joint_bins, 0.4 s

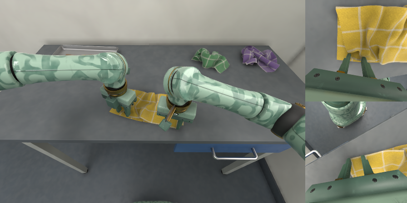R joints 66 24 -70 115 114 -134 -33, 401 -73 877, 0 0 -100, 28 96 0, 30. L joints 94 31 -99 105 111 -96 76, 459 113 877, 0 0 -100, -47 -88 0, 32. Torso joints 292. Base. Head 0 52. Camera 160 0 1320, 61 0 -79, 0 -100 0

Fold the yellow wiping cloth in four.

126 127 128 126 125 129 126 70 126 128 128 127 126 129 127 68 128 128 128 128 128 128
